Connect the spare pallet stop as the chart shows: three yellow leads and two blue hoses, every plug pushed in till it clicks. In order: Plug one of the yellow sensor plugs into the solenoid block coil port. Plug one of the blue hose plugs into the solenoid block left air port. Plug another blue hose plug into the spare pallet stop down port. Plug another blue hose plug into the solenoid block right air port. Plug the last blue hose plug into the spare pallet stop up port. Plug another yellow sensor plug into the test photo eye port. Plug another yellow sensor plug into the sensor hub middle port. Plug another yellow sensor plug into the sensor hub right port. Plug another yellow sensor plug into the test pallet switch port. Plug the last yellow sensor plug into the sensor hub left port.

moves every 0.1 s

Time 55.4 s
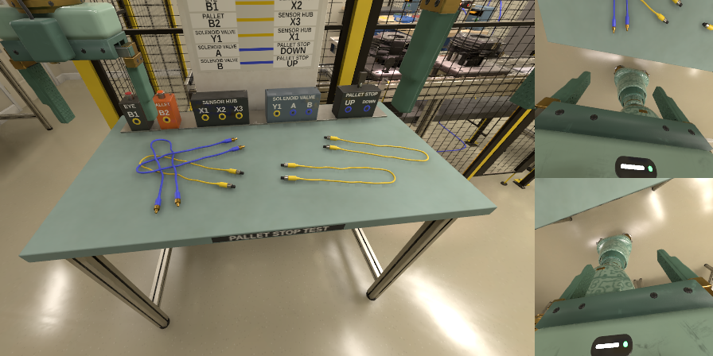C544 R546526301501600500600499506110e608499276 L442540324500600501600500506110e392504275 E497544

R500500499
hold
L500499499 B502499501
B504499502
B506499504
B508498505
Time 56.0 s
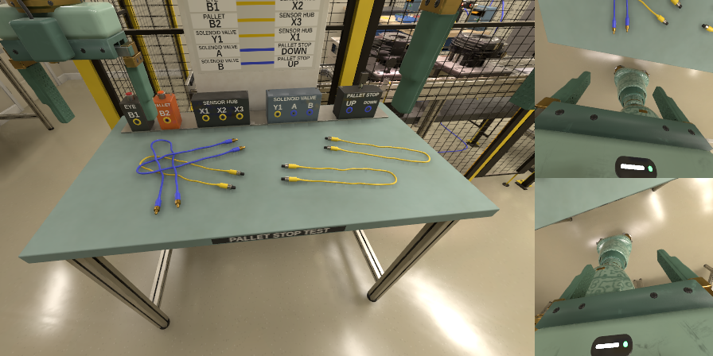C544 R546526300501600500600499506110e608499276 L442540324500600501600500506110e392504275 E497544

B510497505
B512497506
B513496508
B515496509
B517496510
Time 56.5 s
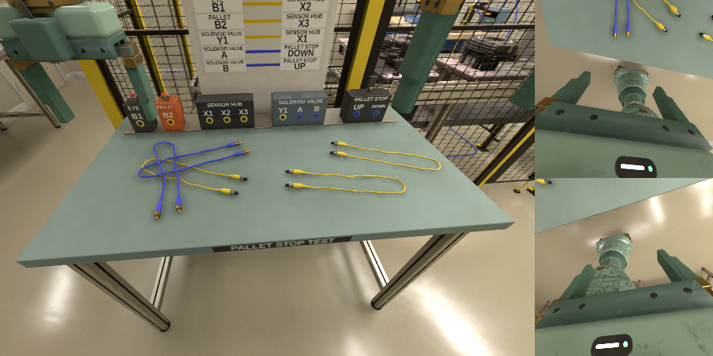C544 R546526300501600500600499506110e608499277 L442540324500600501600500506110e392504275 E497544

L500500500 B519495510
B520495511
B521495512
B522494513
B524494513
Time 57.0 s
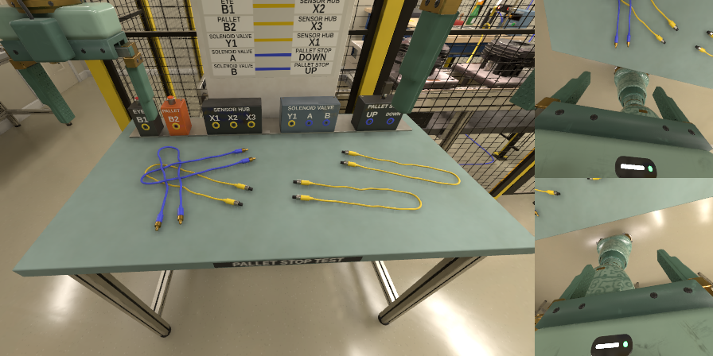C544 R546526300501600500600499506110e608499276 L442540324500600501600500506110e393504275 E497544

B525494514
B525493514
B526493515
B527493515
B527493515
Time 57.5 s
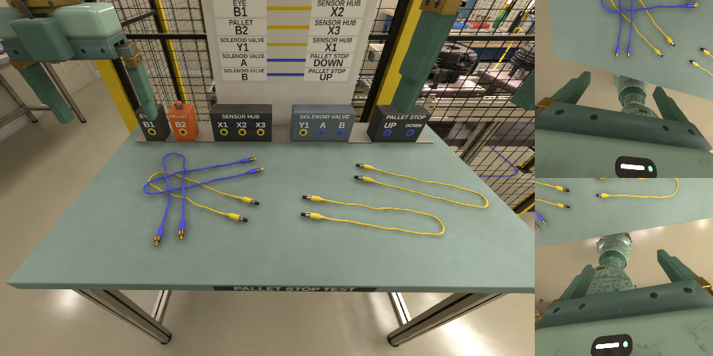C544 R546526300501600500600499506110e608499276 L442540324500600501600500506110e392504275 E497544

R500499500 B528493516
B528493516
B528493516
B528493515
B527493515
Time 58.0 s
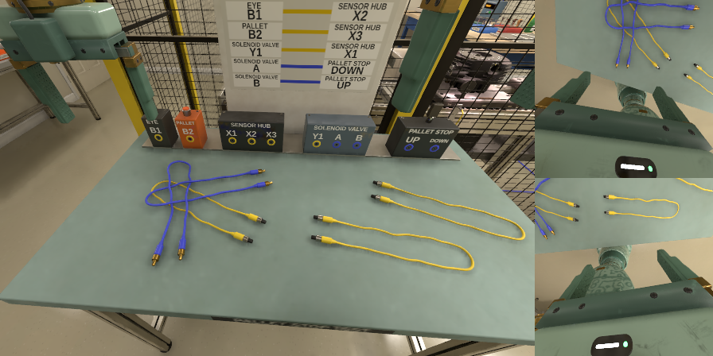C544 R546526301501600500600499506110e608499276 L442540324500600501600500506110e392504274 E497544

B526493515
B526493515
B525494514
B525494514
B524494514
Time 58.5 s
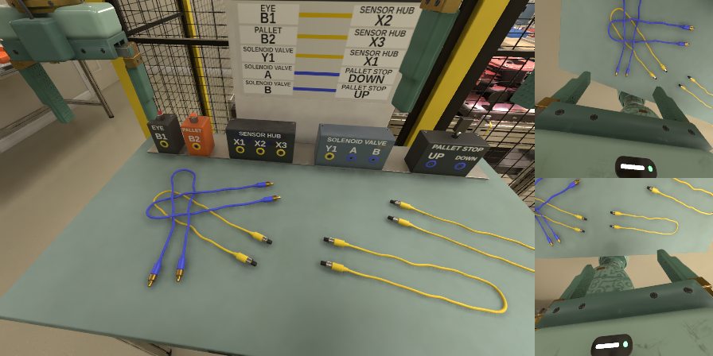C544 R546526301501600500600499506110e608499276 L442540324500600501600500506110e392504274 E497544

B523494513
B521494512
B520495511
B519495510
B517495510
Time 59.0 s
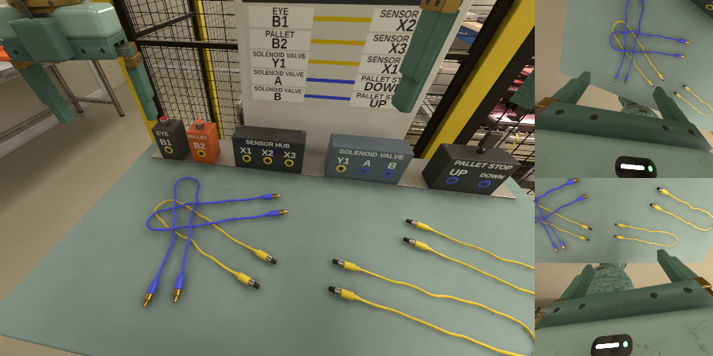C544 R546526301501600500600499506110e608499276 L442540324500600501600500506110e393504275 E497544

B515496509
B514497508
B512497506
B510497505
B508498505
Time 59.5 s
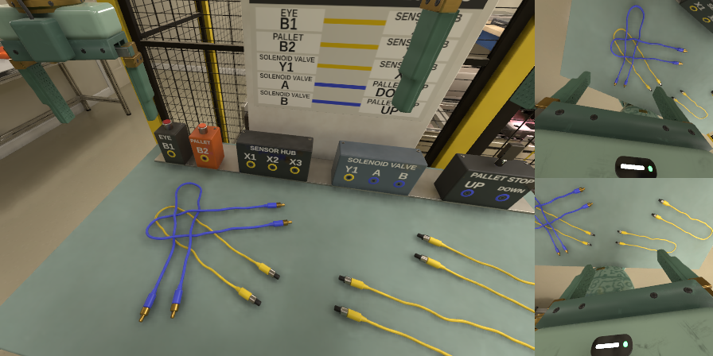C544 R546526300501600500600499506110e608498276 L442540324500600501600500506110e393504274 E497544

B506498504
B504499502
hold
hold
hold
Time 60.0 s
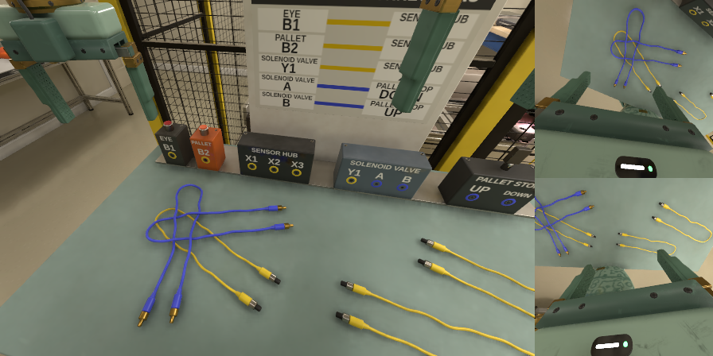C544 R546526300501600500600499506110e608499276 L442540324500600501600500506110e393504274 E497544

E501503
E505519
E510541
E514555
E512548
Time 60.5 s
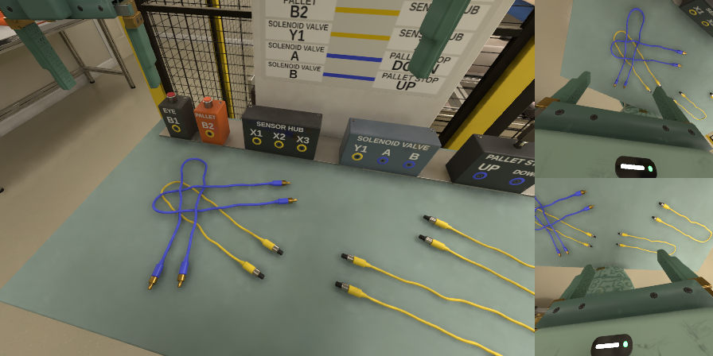C551 R549523300501600500600499502110e610496274 L445537328500600501600500503110e394501280 E498551

hold
hold
hold
hold
hold
hold
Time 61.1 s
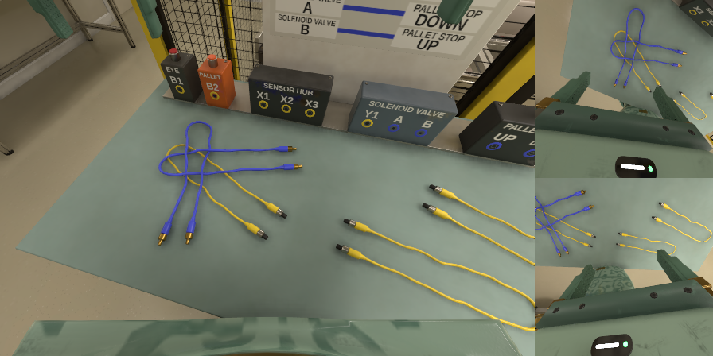C557 R550521301501600500600499500110e611494273 L448536330500600501600500500110e395500284 E500557

L499500499500500500460
L495502497501501500460
L489506494502502500460
L479511489503503500460
L470517484505505500473
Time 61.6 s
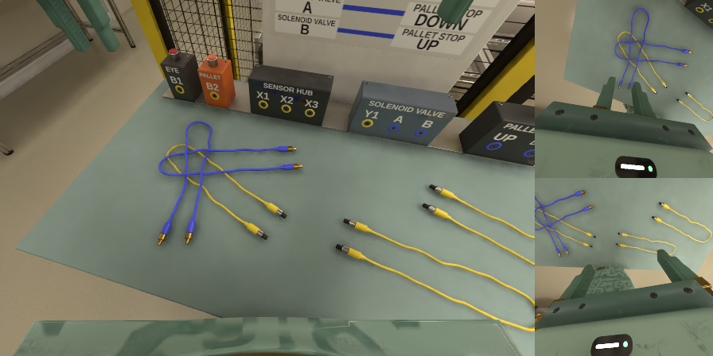C557 R550521301501600500600499500110e611494273 L441540327500600505600500496028e389503281 E500557

L463523481506507499500
L459527479506507499500
L458531478506507499500
L458533478506507499500
L460534479506507499500
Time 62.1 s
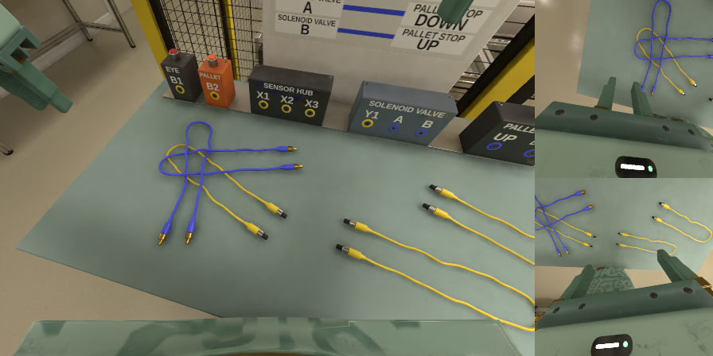C557 R550521301501600500600499500110e611494273 L419556316504598517599499483028e369521261 E500557

L462534480506507500500
L467532482505506500500
L472528485504505499500
L480520490503503499500
L488511494502502500500
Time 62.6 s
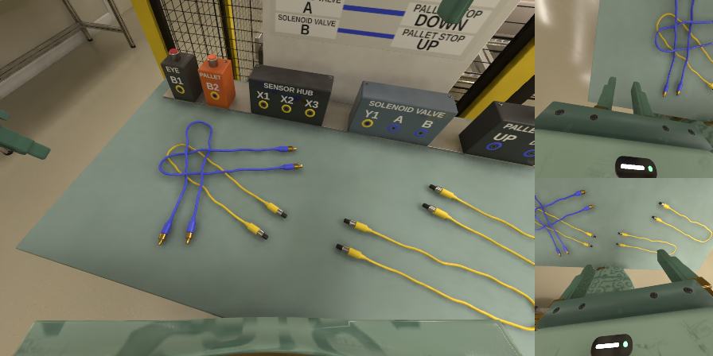C557 R551521301501600500600499500110e611494273 L404571308507597525597500474028e361534237 E500557

L495505497501501500500
hold
L500500499
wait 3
R499501499499500501500
R497502499499499503500
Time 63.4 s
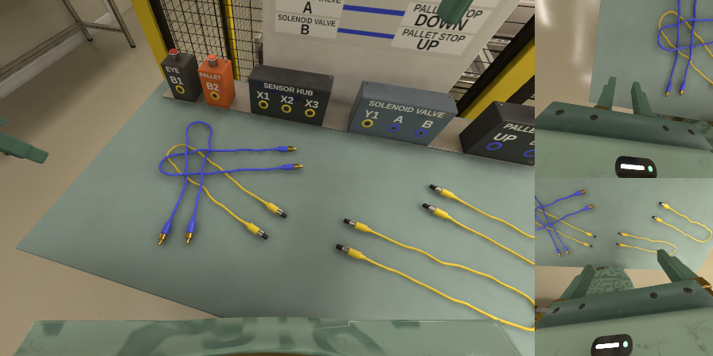C557 R550521300500600499600500500110e611494273 L403572308507597525596500474028e361535235 E500557

R496504499498499505500e504504499
R494504498497499507500e505504498
R492504496497498509500e506507499
R489505495496498511500e507509500
R487505495494499513500e508510499
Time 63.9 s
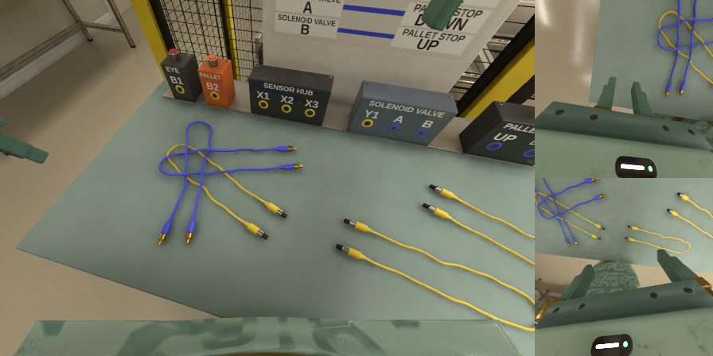C557 R546524299486599494599514502110e614498273 L403572308507597525596500474028e361535235 E500557

R484504494493500515500e508511499
R481502492492502518500e510513498
R478498491491503520500e511514497
R477493490489505523500e510514497
R475488491486507525500e512517496
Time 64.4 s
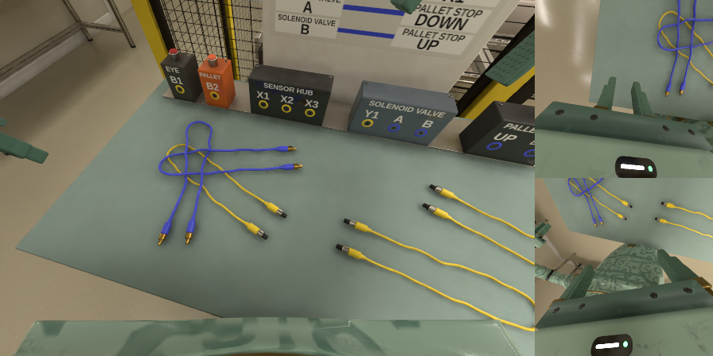C557 R535524295453586480588546493110e618504272 L403572308507597525596500474028e361535235 E500557

R475481493484509527500e512517495
R476475495481512529500e513519493
R478468500478515530500e513519492
R483462506474517530500e512519492
R490457515470519531500e512519490
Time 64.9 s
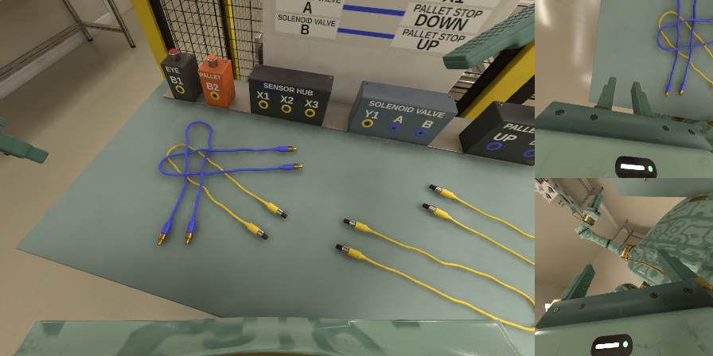C557 R523510294412540473548573452110e625514268 L403572308507597525596500474028e361535235 E500557

R498456525467521530500e513520488
R507457535464523530500e513520486
R517463545461523530500e513519484
R528473554457524529500
R537487560455524527500
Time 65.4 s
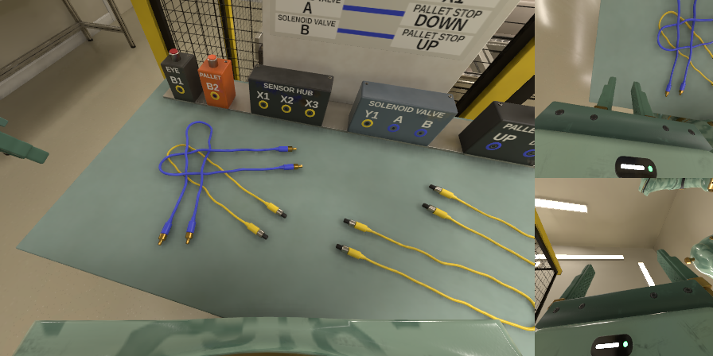C557 R528490315403480510484529405110e631523261 L403572308507597525596500474028e361535235 E500557

R544502563453525526500
R550520562451525525500
R553537556450524523500
R555554547449523522500
R554566535449522521500e506511478
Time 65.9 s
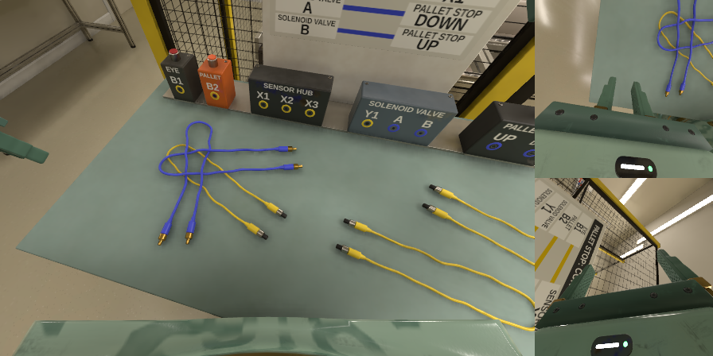C557 R554504346433481572454435440110e635530251 L403572308507597525596500474028e361535235 E500557

R550577521449521519500
R543583505450519517500
R539580492451519517500
R537573483453520518500
R534564478456522518500
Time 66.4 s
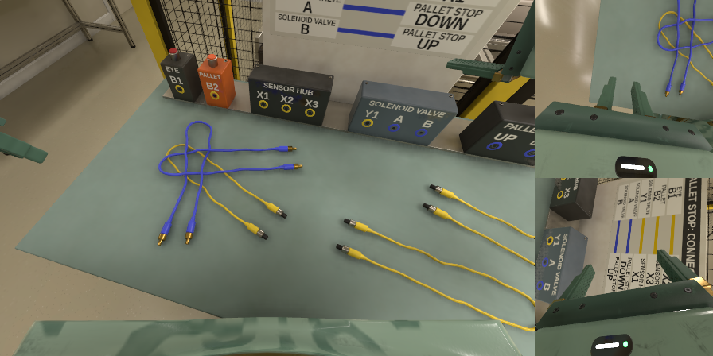C557 R578545347462539584480408533110e638534240 L403571308507597525596500474028e361535235 E500557

R531555473459523517500
R526548467462523515500
R522541463465521513500
R519534462468520510500
R517528463471518508500
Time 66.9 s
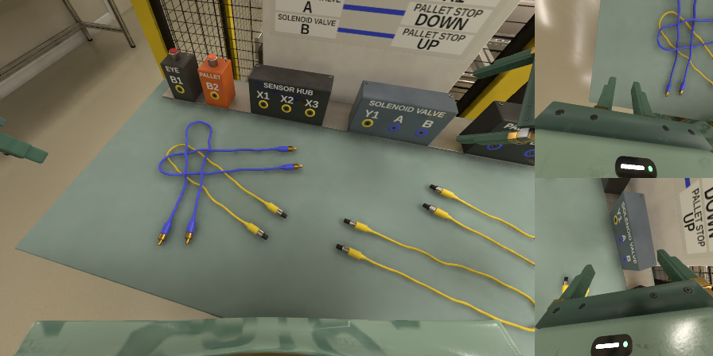C557 R592570329475580555527451583110e638536234 L403571308507597525596500474028e361535235 E500557

R513522465474516506500
R511517467477514505500
R509513470480512503500e500497496
R508510474483510502500e500495496 Le500498499
R507506479487508501500
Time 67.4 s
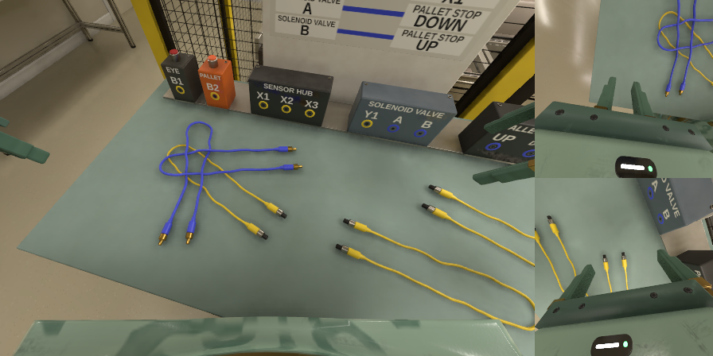C557 R598580312478594526552489585110e638535231 L403572308507597525596500474028e361535235 E500557

R505505483489507501500
R504502488492505501500
R503501492495503500500
R501501496
hold
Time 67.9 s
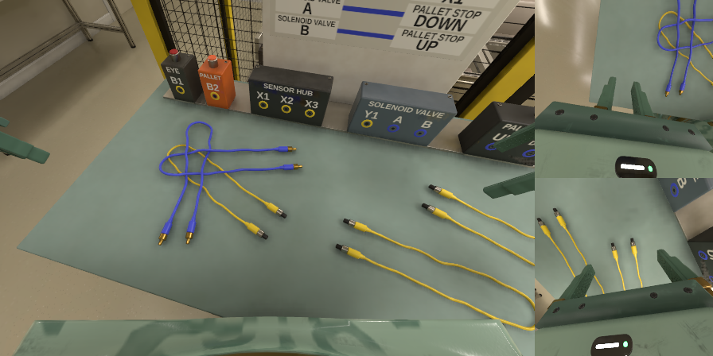C557 R600582306479597516559500581110e638535230 L403572308507597525596500474028e361535235 E500557

hold
hold
R501506503500500500460
R502514507500500500460
R503524512500500500460
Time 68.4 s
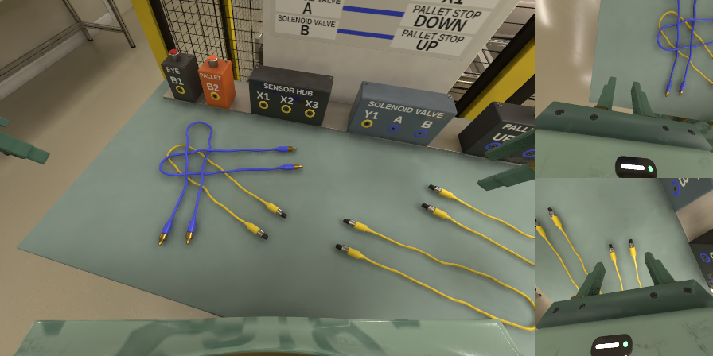C557 R600586308479597515559500581070e638535232 L403572308507597525596500474028e361535235 E500557

R505531516500500500460
R504527514500500500467
R503518509
R501508504
hold
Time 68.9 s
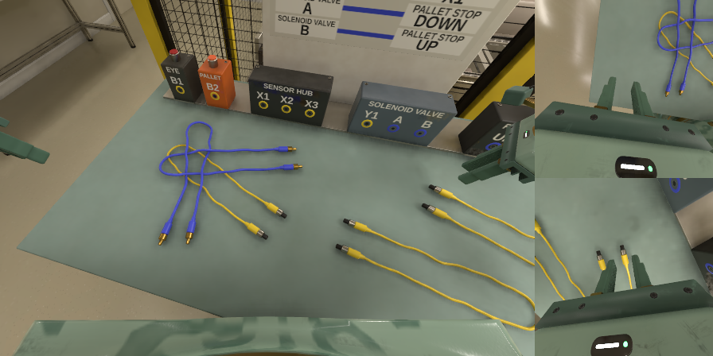C557 R602597313479597515559500581028e638537237 L403572308507597525596500474028e361535235 E500557

hold
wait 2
R501505499
R501512498
R501522497
R501529496500499500500
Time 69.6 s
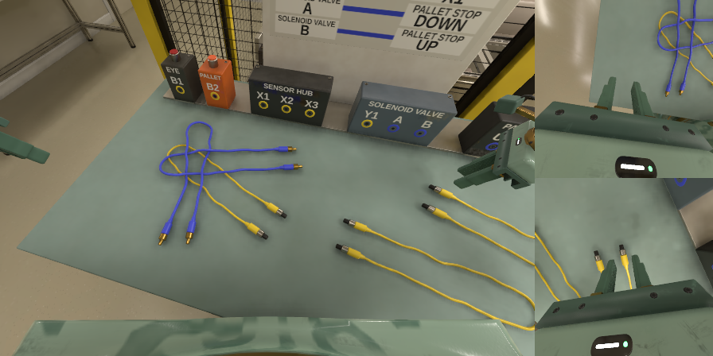C557 R602602312479597515559500581028e638537237 L403572308507597525596500474028e361535235 E500557

R501530497
R501528498
R501520499
R500513500
R500506500
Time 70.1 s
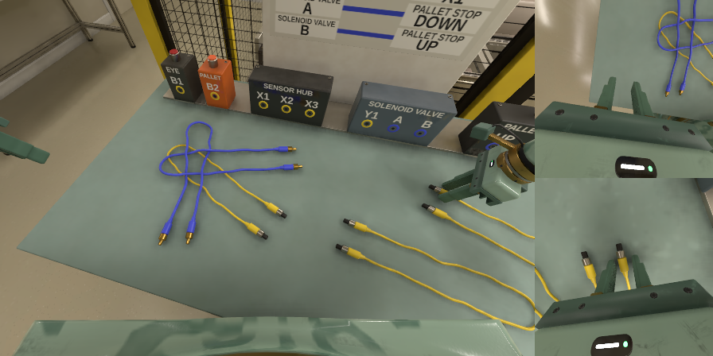C557 R602615311479597515558500582028e638539239 L403572308507597525596500474028e361535235 E500557

R500502499500500500472
R500502499500500500500
hold
R500502500
R500501500
R500496500
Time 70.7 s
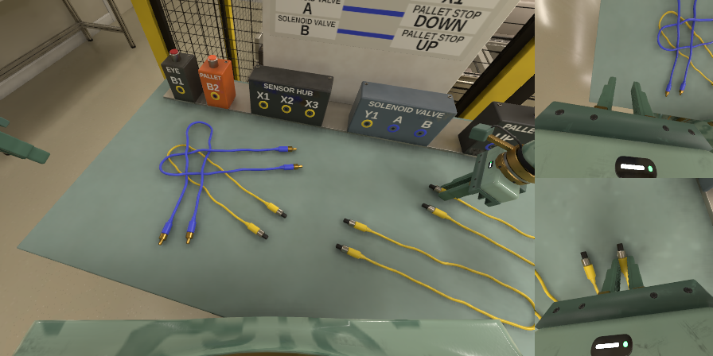C557 R603615311479597515558500582014e638539239 L403572308507597525596500474028e361535235 E500557

R500488500
R499474500
R496464500500502500500
R485462506500511500500
R473465514499520500500
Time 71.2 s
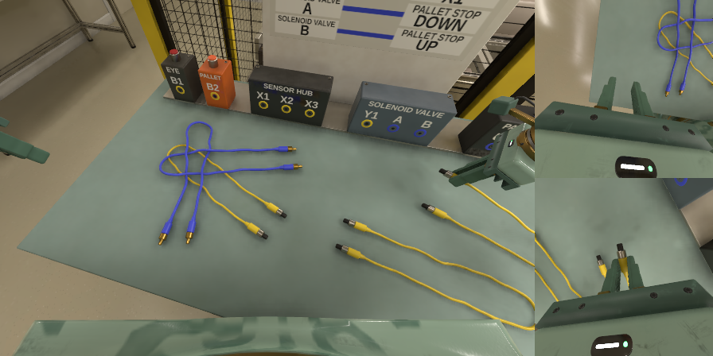C557 R598599314481597518567500574014e638537237 L403572308507597525596500474028e361535235 E500557

R461478521499528500500
R455492524499534500500
R452499525500536501500
R452499525500536501500
R452499524500536500500e473502560
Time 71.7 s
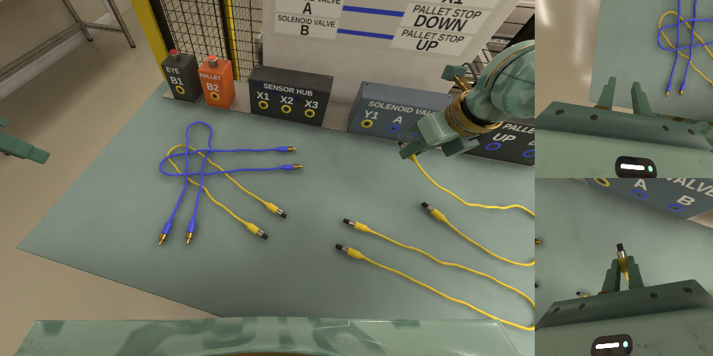C557 R573595327495597525598500521014e632541262 L403572308507597525596500474028e361535235 E500557

R454500524500536500500e467497559
R460503524500532500500
R469508524500526500500
R483515523500516501500
R495519522501508501500
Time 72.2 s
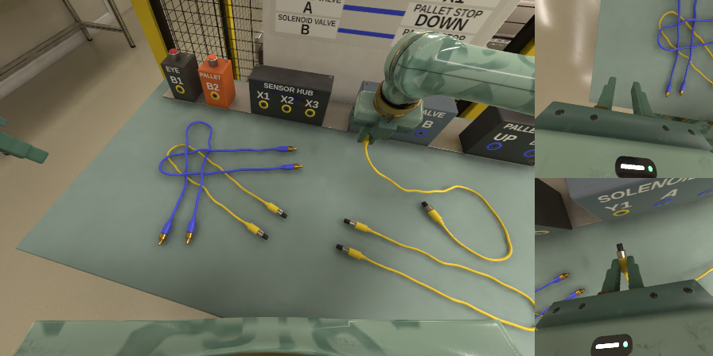C557 R557600340507597525597499475014e615540286 L403572308507597525596500474028e361535235 E500557

R502517516501504501500
R504511510
R503506505
hold
hold
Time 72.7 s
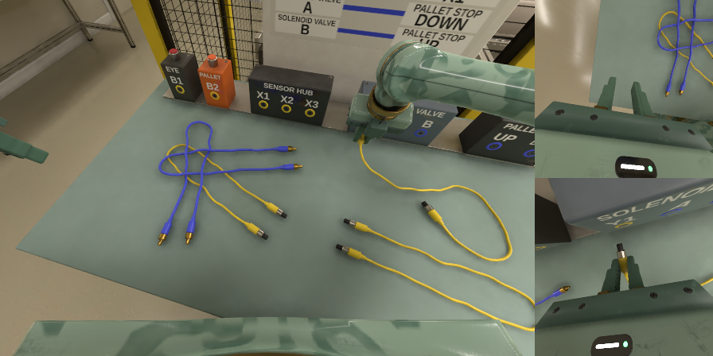C557 R558604344507597525596500473014e613544288 L403572308507597525596500474028e361535235 E500557

hold
hold
hold
hold
hold
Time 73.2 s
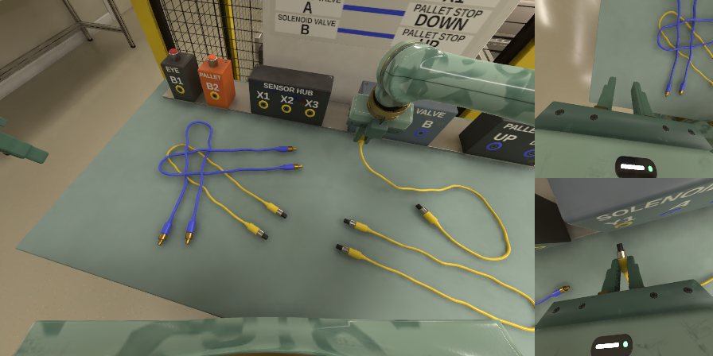C557 R558604344507597525596500473014e613544288 L403572308507597525596500474028e361535235 E500557

R500499499
hold
hold
hold
hold
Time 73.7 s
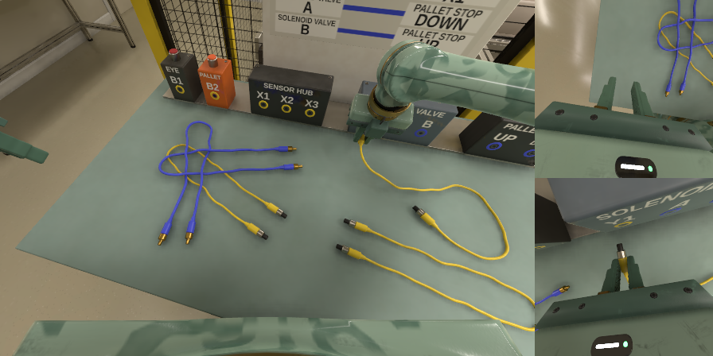C557 R558604344507597525596500473014e613544288 L403572308507597525596500474028e361535235 E500557

hold
hold
hold
hold
hold
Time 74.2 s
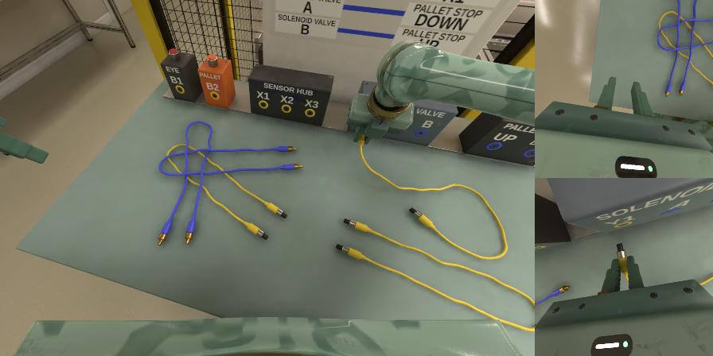C557 R558604344507597525596500473014e613544288 L403572308507597525596500474028e361535235 E500557

hold
hold
hold
hold
R503499502
R506499504
